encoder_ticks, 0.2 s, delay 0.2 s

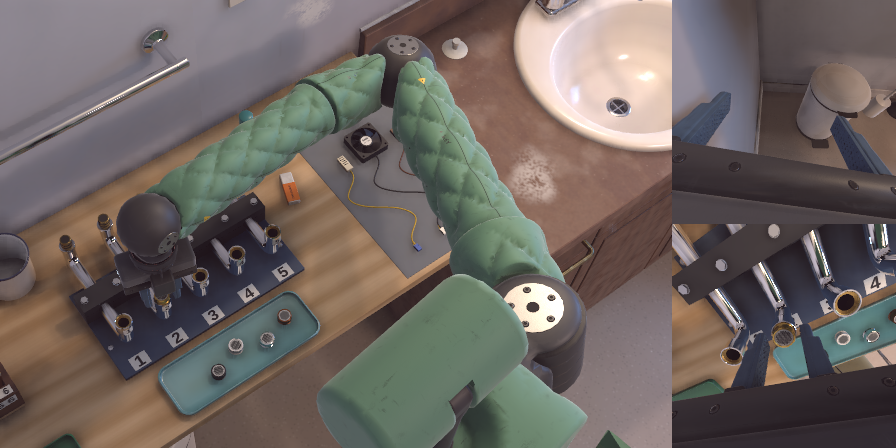R joints 77 34 -81 126 -98 98 114, 566 -18 936, 0 0 -100, -41 -91 0, 34. L joints -38 -5 28 135 -127 54 -54, 392 375 663, 82 -21 -53, -30 -95 -8, 110. Torso joints 637. Camera -104 410 2453, 32 -40 -86, -72 -69 5
2919,2432,1130,3478,932,3161,3350,34,1616,1990,2365,3579,604,2660,1430,110,637

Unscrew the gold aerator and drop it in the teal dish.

2919,2433,1131,3477,932,3161,3349,0,1616,1990,2365,3579,604,2660,1430,110,637
